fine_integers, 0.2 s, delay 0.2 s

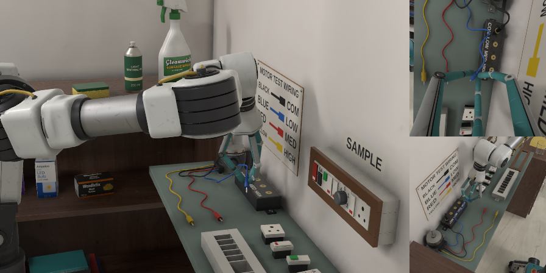R 597 -83 87, 20 17 -96, 88 -47 10, 5, tips 0 -16 199, 4 4 196, -5 4 199. Camera -3 -1329 673, 34 88 -33, 93 -35 2
59656,-8341,8729,-26285,-15940,-4119,519,0,-1570,19877,363,413,19636,-453,360,19871

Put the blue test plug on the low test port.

63408,-3480,10020,-24954,-12287,-9724,386,0,-66,19367,-886,-534,19037,1348,-787,18971
